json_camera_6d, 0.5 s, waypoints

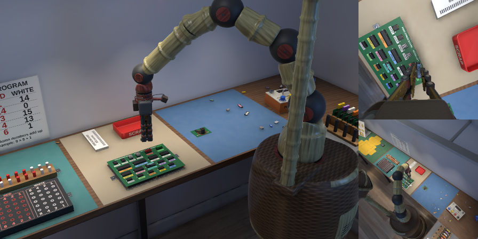R -135 67 1721, 1 87 49, -16 -49 86, 14. Base. Camera 990, -1 -87 -49
{"arm": {"position": [-0.135, 0.067, 1.721], "rotation": [-0.987, 0.090, -0.132, -0.160, -0.486, 0.859], "gripper": 0.014}, "base": [0.000, 0.000, 0.000]}

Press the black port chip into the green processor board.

{"arm": {"position": [-0.160, 0.127, 1.658], "rotation": [-0.855, 0.260, -0.448, -0.518, -0.409, 0.751], "gripper": 0.000}, "base": [0.000, 0.000, 0.000]}
